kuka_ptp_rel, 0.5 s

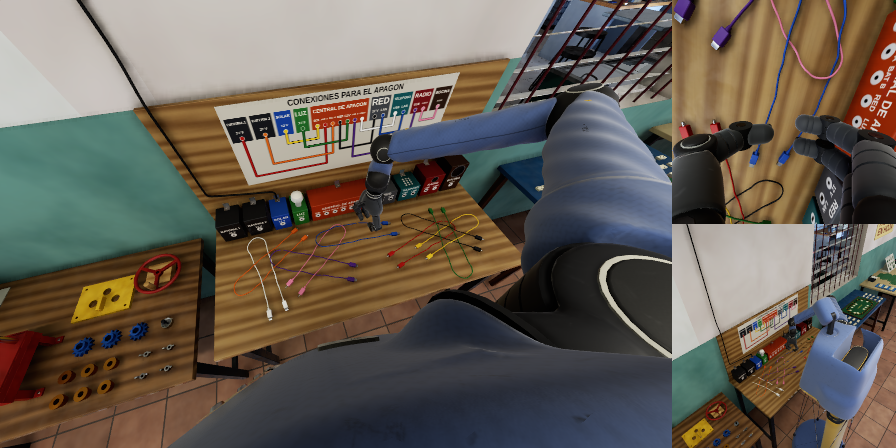R joints 82 58 -108 116 -66 -17 139, 615 -349 108, 5 2 -100, 99 11 5, 23, tips 0 -24 159, 15 22 160, -15 22 160. Torso joints 879. Base. Head -20 54. Camera 125 -33 884, 55 -20 -81, -34 -94 0

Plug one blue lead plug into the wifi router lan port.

PTP_REL {A1 -0.43, A2 1.65, A3 -0.48, A4 -5.30, A5 0.66, A6 3.02, A7 2.27}
GRIP(23.5)
